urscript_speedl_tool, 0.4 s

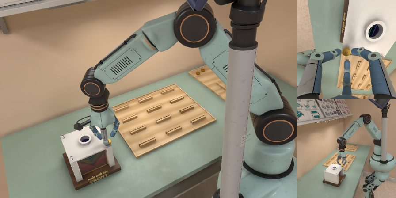R -181 700 653, 1 100 0, -16 0 99, 33, tips 0 -24 146, 22 11 146, -20 14 146. Base. Camera 876, -2 62 78, 100 4 0

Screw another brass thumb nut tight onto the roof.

speedl(in_tool([-0.110, 0.117, -0.065, 0.00, 0.01, -0.27]), a=5)
rq_move(188)
set_thumb([0.000, 0.000, 0.000])
set_index([-0.003, -0.001, 0.000])
set_middle([0.000, 0.000, 0.000])
set_base([0.000, 0.000, 0.000])
